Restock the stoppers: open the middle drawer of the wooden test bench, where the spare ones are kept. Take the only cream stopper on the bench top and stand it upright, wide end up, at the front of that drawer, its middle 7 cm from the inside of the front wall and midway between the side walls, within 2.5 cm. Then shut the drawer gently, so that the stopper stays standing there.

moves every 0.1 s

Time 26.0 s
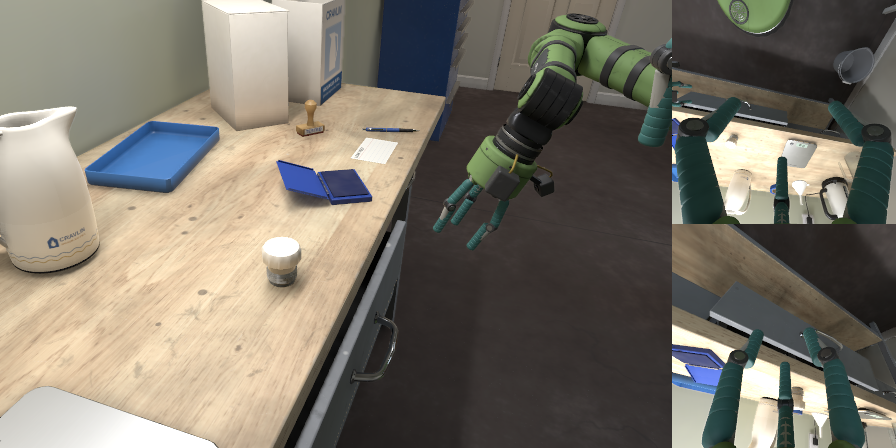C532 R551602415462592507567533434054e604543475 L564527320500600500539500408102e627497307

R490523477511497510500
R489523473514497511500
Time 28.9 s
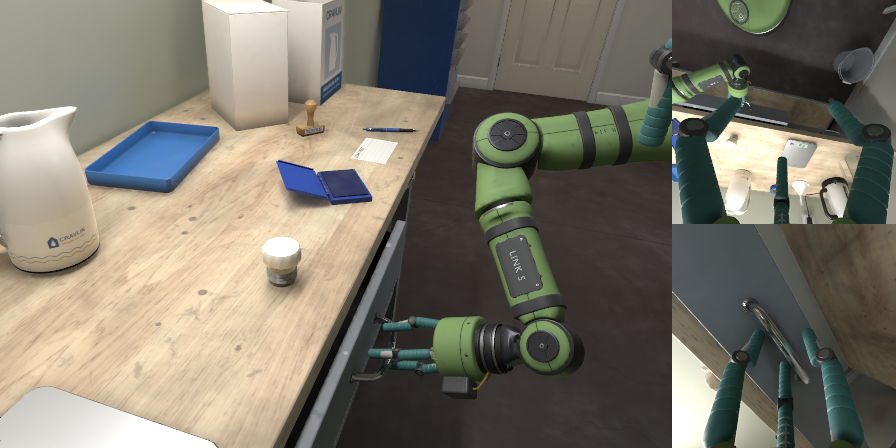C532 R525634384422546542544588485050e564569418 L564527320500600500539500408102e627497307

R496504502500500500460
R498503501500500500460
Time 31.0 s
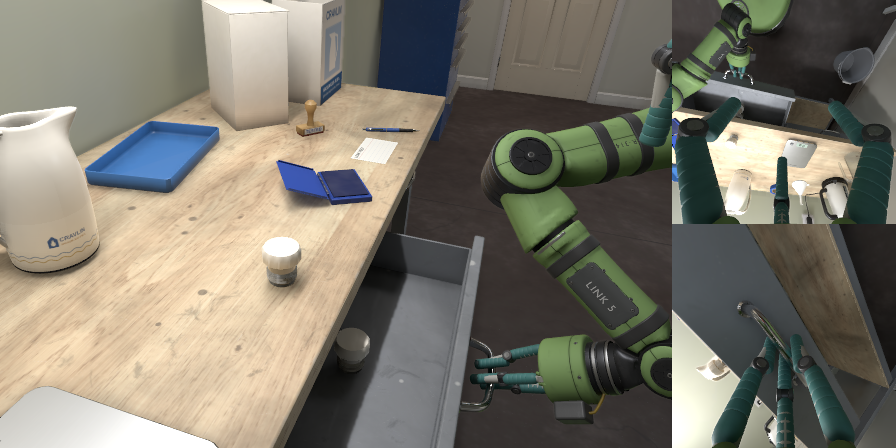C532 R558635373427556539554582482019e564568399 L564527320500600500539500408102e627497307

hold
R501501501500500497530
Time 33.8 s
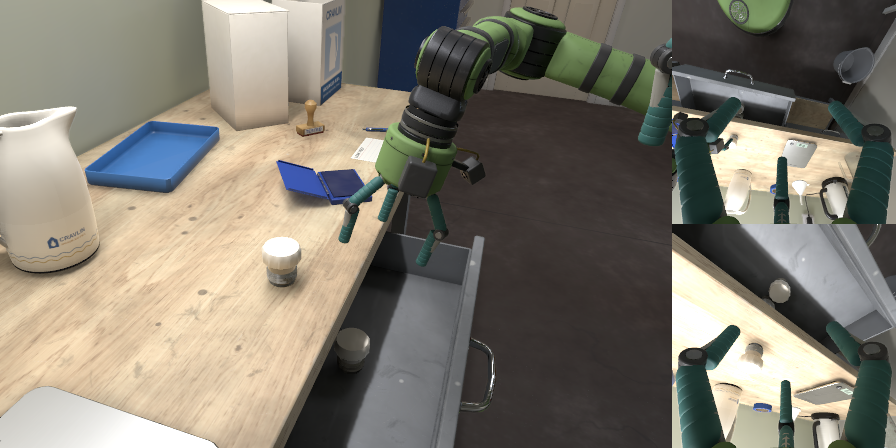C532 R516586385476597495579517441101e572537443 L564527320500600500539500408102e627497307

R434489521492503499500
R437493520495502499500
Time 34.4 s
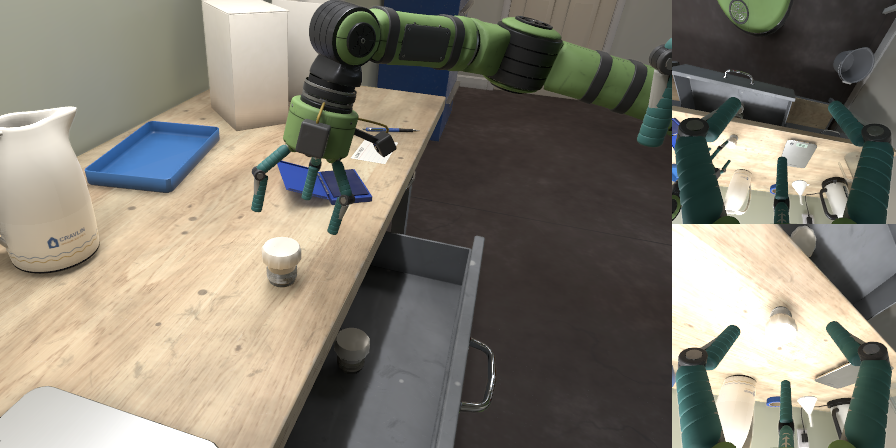C532 R491583393478597488578510438101e566538429 L564527320500600500539500408102e627497307

hold
hold
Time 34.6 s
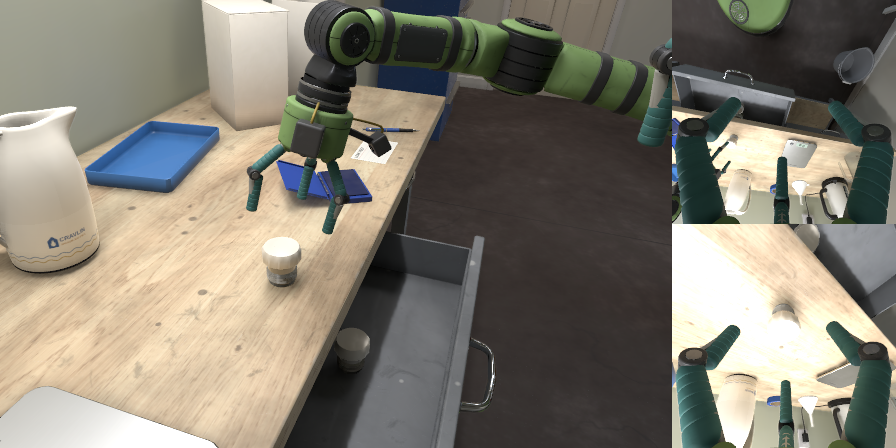C532 R490583393478597488578510438101e566538428 L564527320500600500539500408102e627497307

hold
R498508499500500500493
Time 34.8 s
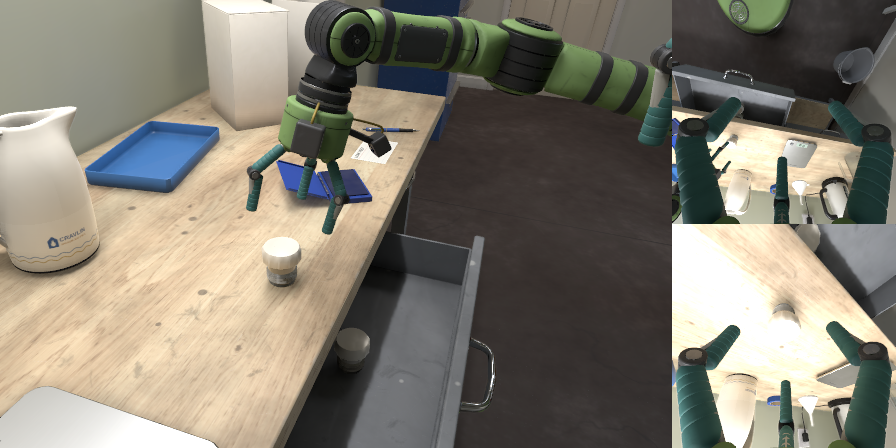C532 R490583393477597488578511438101e566538428 L564527320500600500539500408102e627497307

R495517498500500500482
R493529496
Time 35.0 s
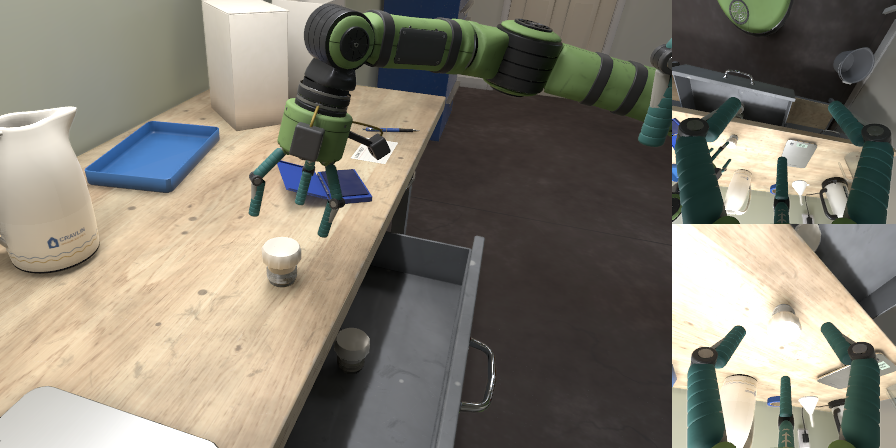C532 R489585393477597488578511438083e565539428 L564527320500600500539500408102e627497307

R491536495
R491536495e497513491
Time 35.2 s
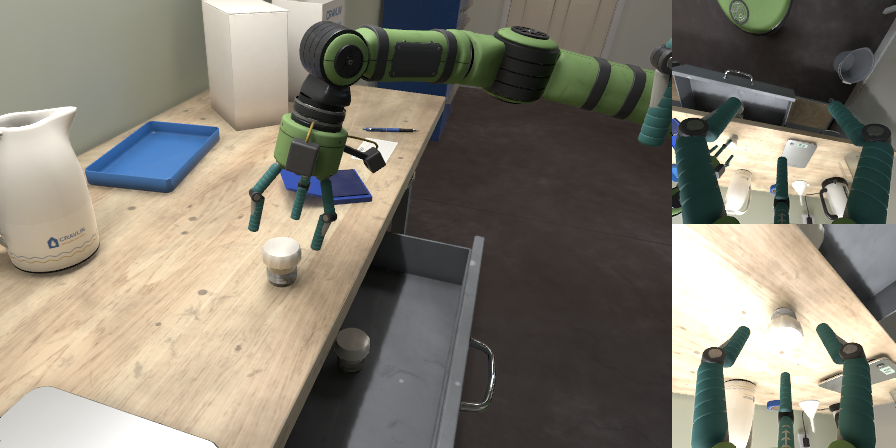C532 R488590392477597488578511438083e565542427 L564527320500600500539500408102e627497307

R493531496
R495521497
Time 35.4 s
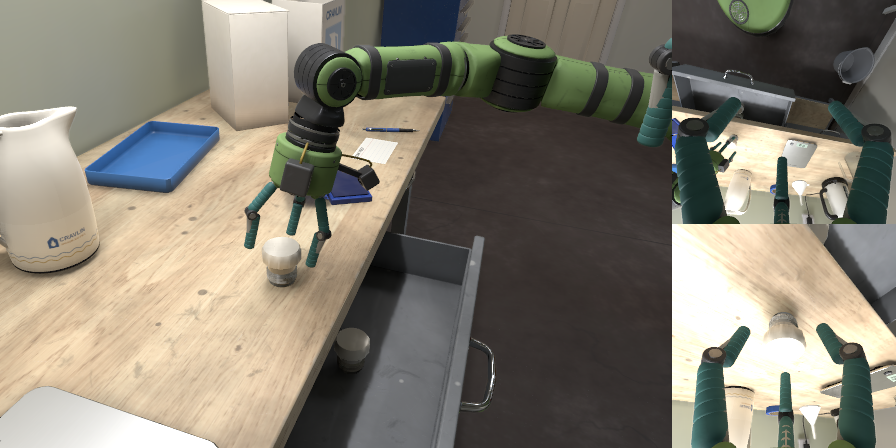C532 R487596391477597488578511438083e564544425 L564527320500600500539500408102e627497307

R497513498500500501460
R498507499
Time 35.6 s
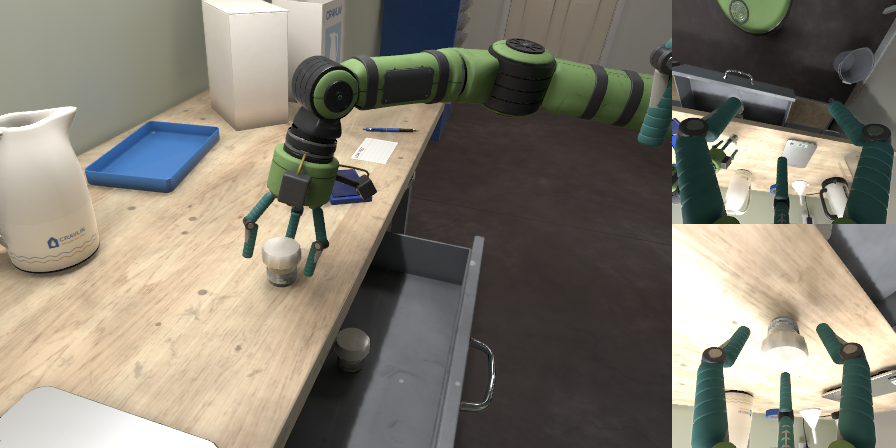C532 R486599391477597488578511438081e564545424 L564527320500600500539500408102e627497307

R499504500
hold
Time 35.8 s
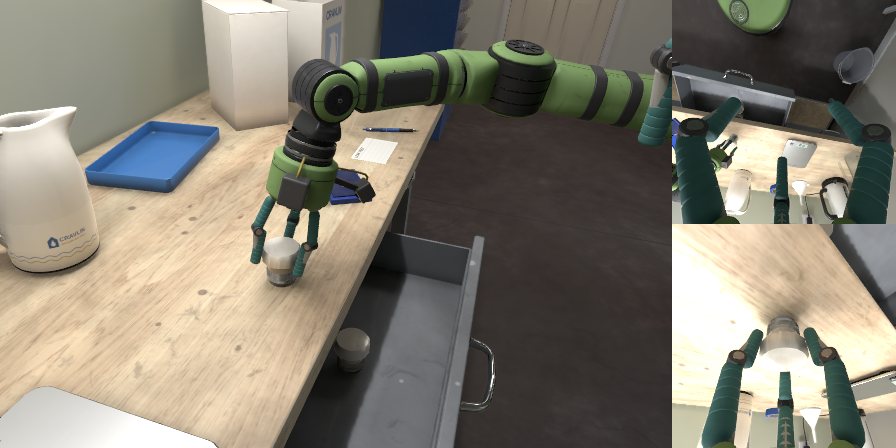C532 R486599391476596488578511438053e564545424 L564527320500600500539500408102e627497307

R500503500
hold
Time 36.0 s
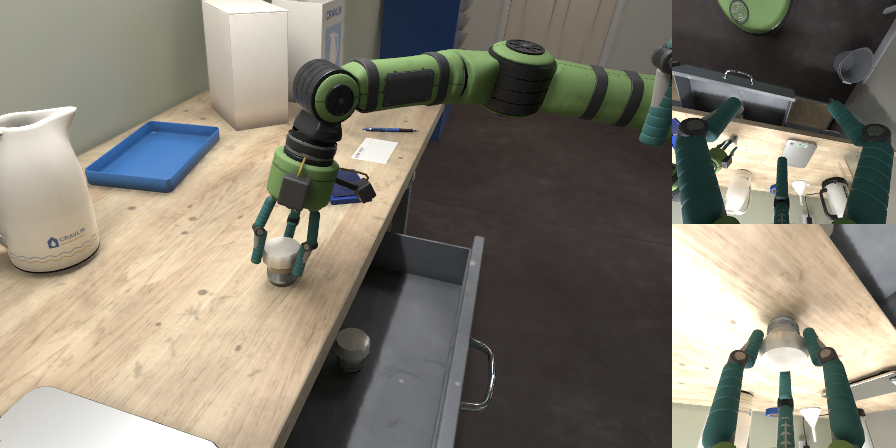C532 R486599391476596488578512438053e564545424 L564527320500600500539500408102e627497307

hold
hold
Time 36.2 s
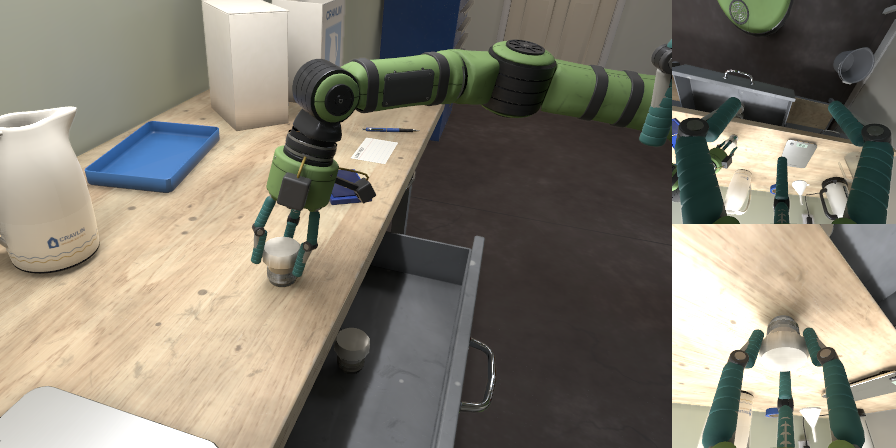C532 R486599391476596488578512438053e564545424 L564527320500600500539500408102e627497307

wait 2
R502495499500500499500
R507486498500499499500
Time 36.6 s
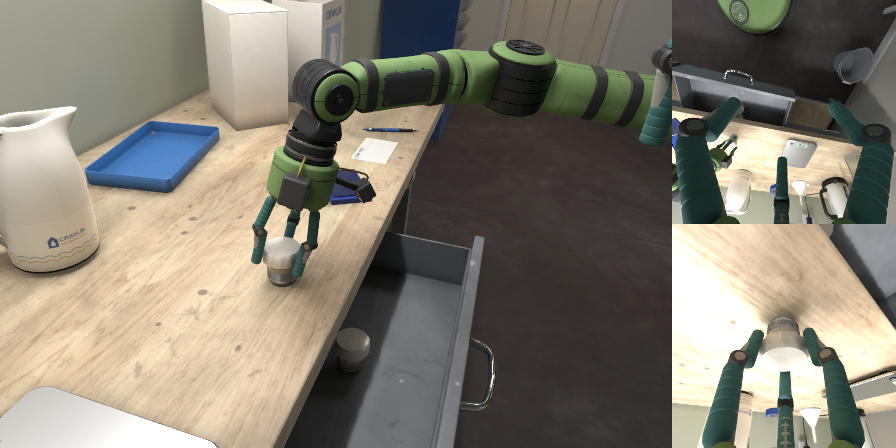C532 R486599391477597488578511438053e564545424 L564527320500600500539500408102e627497307

R520479494500495499500
R534476491500490500500
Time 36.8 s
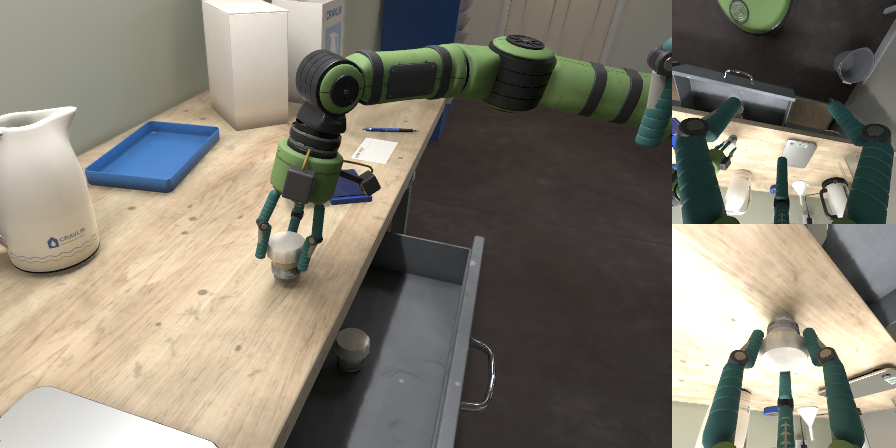C532 R489595390477597488579511440053e564543426 L564527320500600500539500408102e627497307

R549483489500484500500
R558490488500480500500
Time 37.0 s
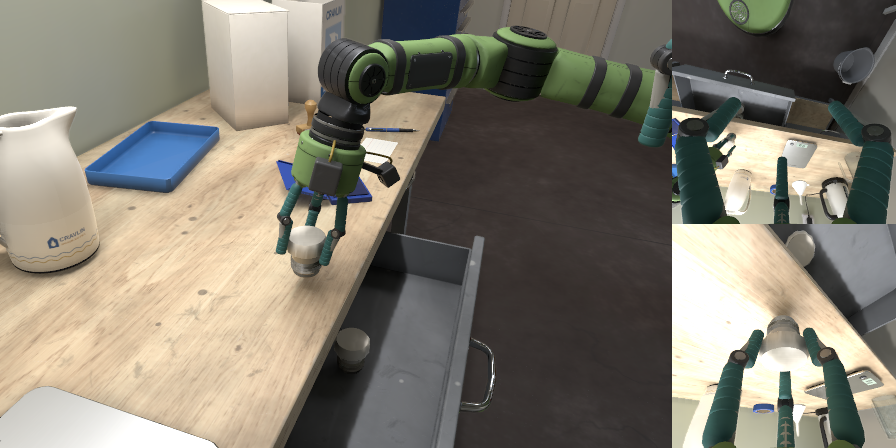C532 R496592388478596486584512447053e566542433 L564527320500600500539500408102e627497307

R562497487500477499500
R564501487500476499500e519499537
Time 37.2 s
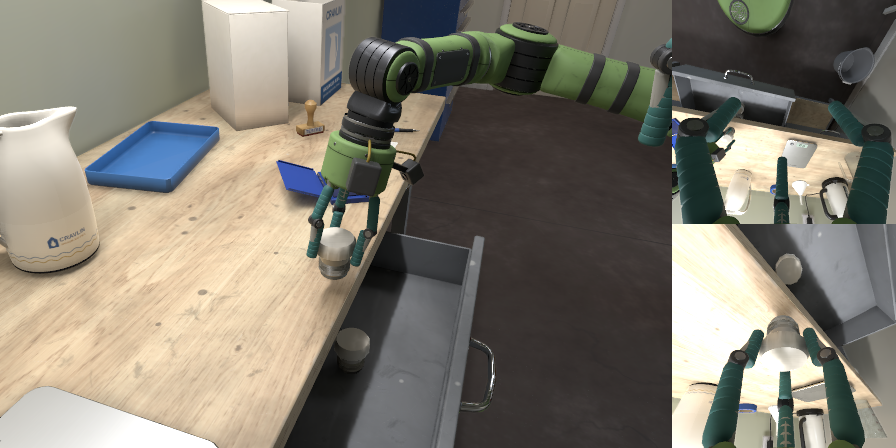C532 R506592386479596484590512458053e569542440 L564527320500600500539500408102e627497307

R564506487500476499500
R562512488500477499500
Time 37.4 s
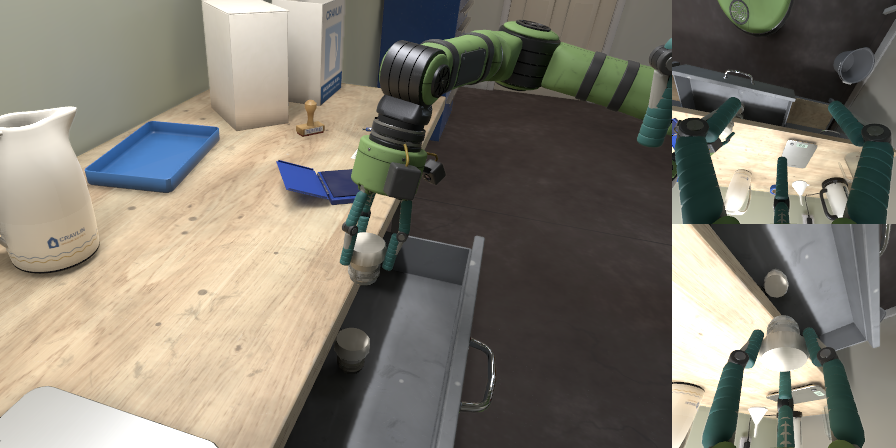C532 R516592384482597481595512470053e573542445 L564527320500600500539500408102e627497307

R551526490500481499500
R536537492499486499500
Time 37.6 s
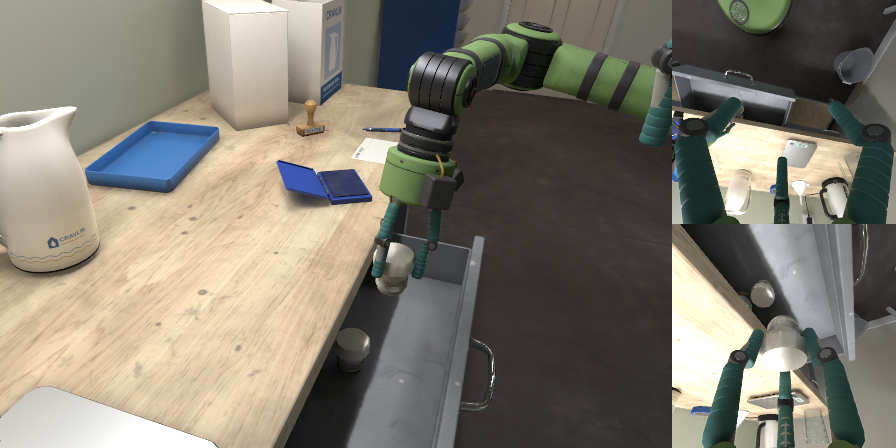C532 R525596383484597479597512480053e575543450 L564527320500600500539500408102e627497307

R520541495
R509535498
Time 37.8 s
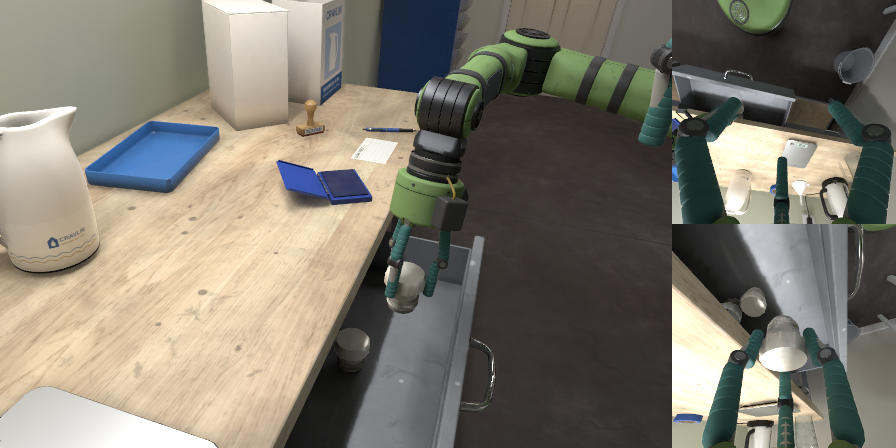C532 R528603382485597478598511484053e576545451 L564527320500600500539500408102e627497307

R503522499
R501511500
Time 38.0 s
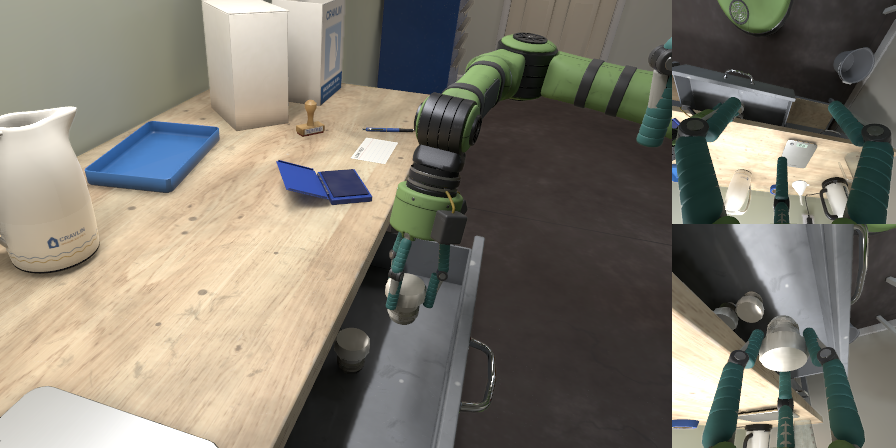C532 R528607382486596478598511484053e576547452 L564527320500600500539500408102e627497307

R501504500
hold
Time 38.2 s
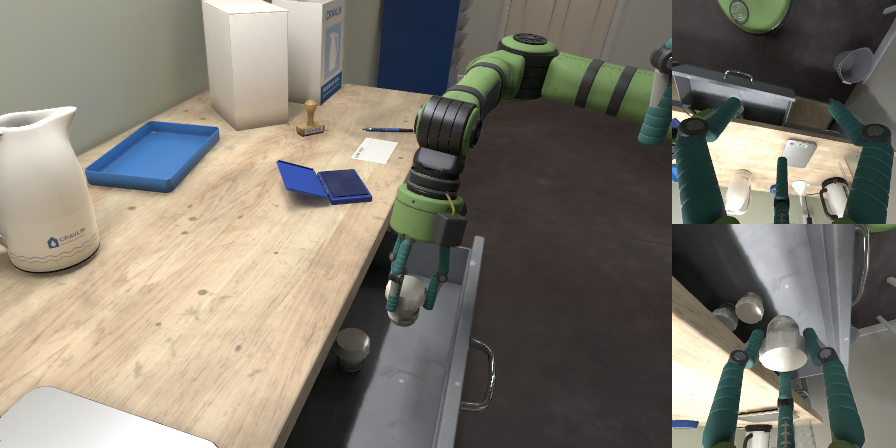C532 R528607382486596478598511484053e576547452 L564527320500600500539500408102e627497307

hold
hold
R500509500
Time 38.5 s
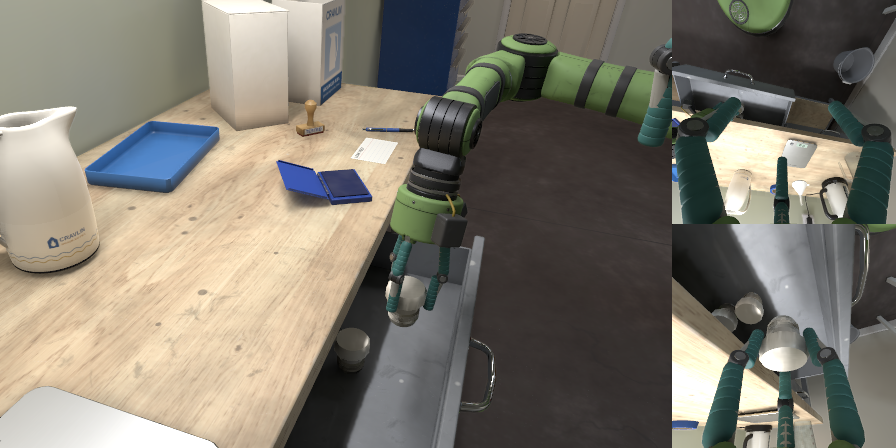C532 R528607382486596478598511484053e576548452 L564527320500600500539500408102e627497307

R500521501
R501539501e498509498
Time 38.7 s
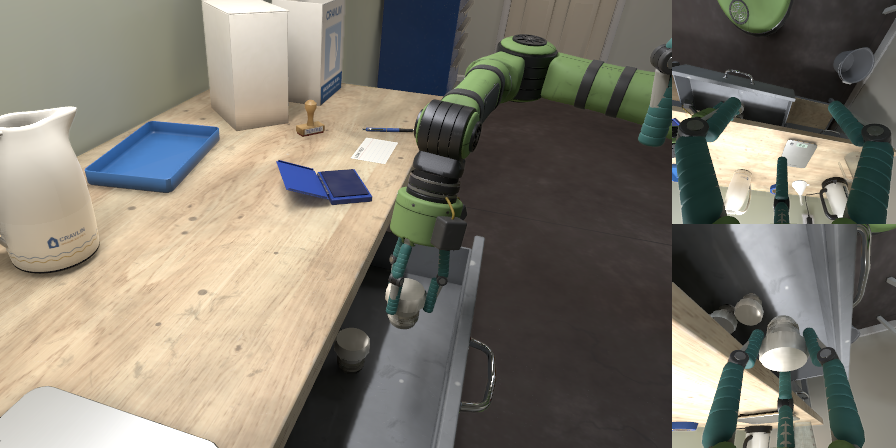C532 R528609382486597478598511484053e576548452 L564527320500600500539500408102e627497307

R500551501
R501557501
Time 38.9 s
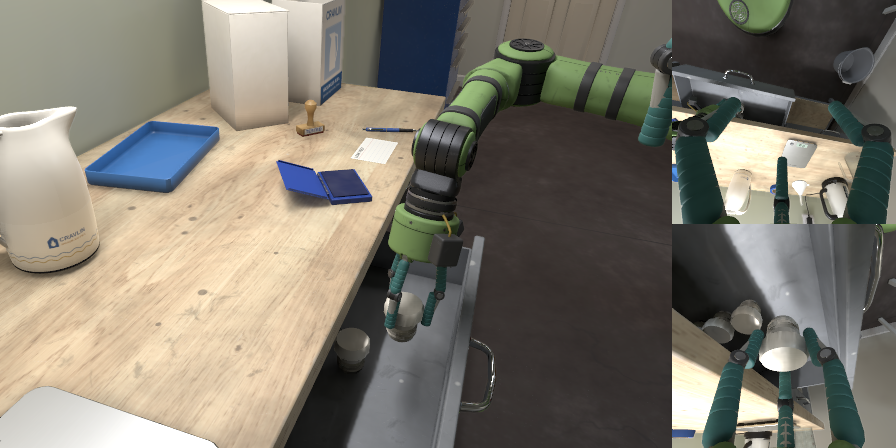C532 R528617382486597478598511484053e575550451 L564527320500600500539500408102e627497307

R501555501
R501548501
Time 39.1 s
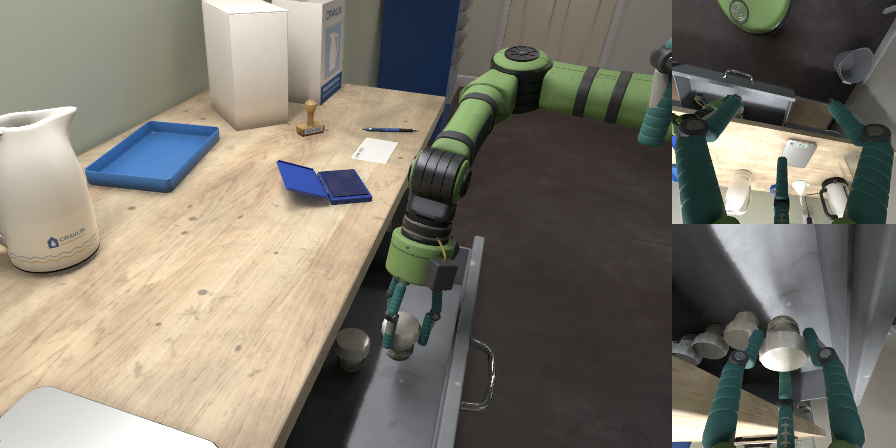C532 R528626382486597478598511484053e575553450 L564527320500600500539500408102e627497307

R500539500
R500527501
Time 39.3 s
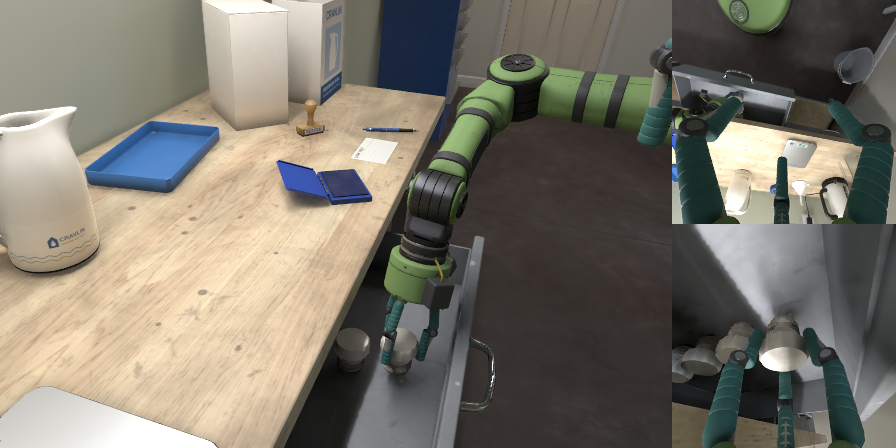C532 R528633382486597478598511484053e574556449 L564527320500600500539500408102e627497307

R500517500
R500508500
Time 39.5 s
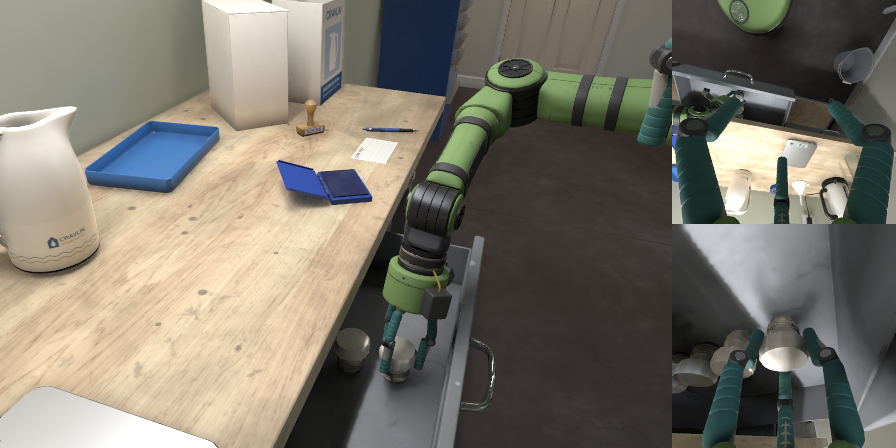C532 R528636382486596478598511484053e574557449 L564527320500600500539500408102e627497307

R500504500
hold
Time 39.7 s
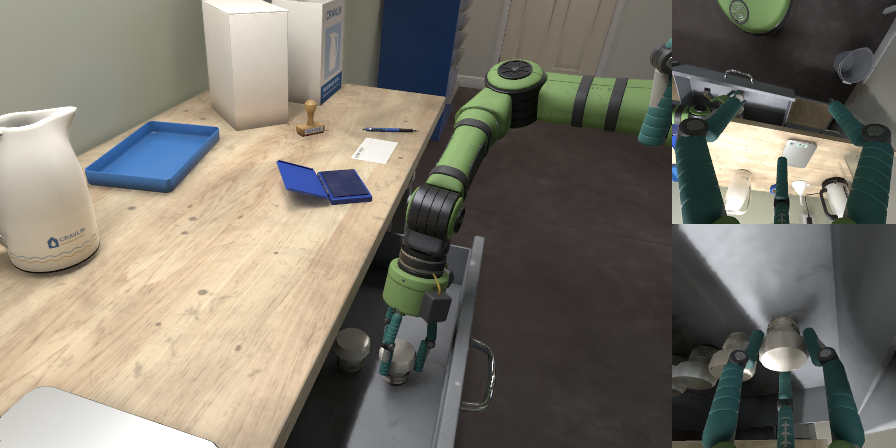C532 R528637382485596478598511484053e574557449 L564527320500600500539500408102e627497307

R500502500
hold
hold
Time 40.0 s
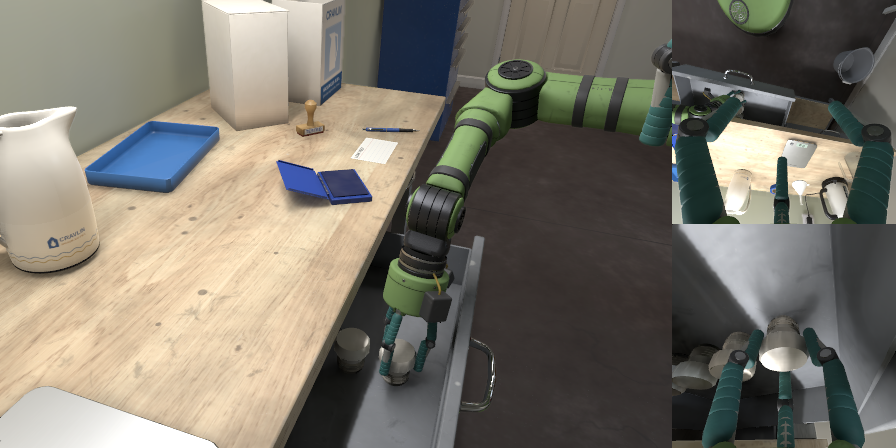C532 R528637382485596478598511484053e574557449 L564527320500600500539500408102e627497307

R500501500500500499513
hold
